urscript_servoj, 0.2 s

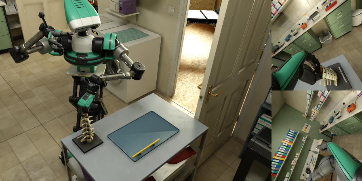R joints 92 32 -50 106 -128 57 -38, 511 46 701, 27 96 10, 94 -24 -24, 96, tips 15 -12 123, 21 106 124, 4 106 125, -13 107 122, -28 104 102. L joints 69 46 -65 102 64 -66 19, 534 111 244, -1 1 -100, -84 55 1, 19, tips 17 -29 124, 24 -65 126, 6 -61 125, -10 -41 57, -21 -41 52. Torso joints 342. Base. Camera 1652 445 1190, -83 -2 -56, -6 100 5
servoj([1.6084, 0.5568, -0.8663, 1.8563, -2.2323, 0.9877, -0.6557]) # right
rq_move(0) # right
set_thumb([0.015, -0.012, 0.123]) # right
set_index([0.021, 0.106, 0.124]) # right
set_middle([0.004, 0.106, 0.125]) # right
set_ring([-0.013, 0.107, 0.122]) # right
set_little([-0.028, 0.104, 0.102]) # right
servoj([1.2017, 0.7989, -1.1351, 1.7723, 1.1214, -1.1535, 0.3303]) # left
rq_move(204) # left
set_thumb([0.017, -0.029, 0.124]) # left
set_index([0.024, -0.065, 0.126]) # left
set_middle([0.006, -0.061, 0.125]) # left
set_ring([-0.010, -0.041, 0.057]) # left
set_little([-0.021, -0.041, 0.052]) # left
set_torso([0.342])
set_base([0.000, 0.000, 0.0000])

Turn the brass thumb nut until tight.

servoj([1.6072, 0.5590, -0.8654, 1.8568, -2.2309, 0.9866, -0.6567]) # right
servoj([1.2030, 0.7596, -1.0932, 1.6034, 1.4645, -1.1488, -0.2921]) # left
rq_move(245) # left
set_thumb([0.015, -0.049, 0.118]) # left
set_index([0.022, -0.051, 0.122]) # left
set_middle([0.006, -0.054, 0.122]) # left
set_ring([-0.011, -0.042, 0.056]) # left
set_base([0.000, 0.000, -0.0001])
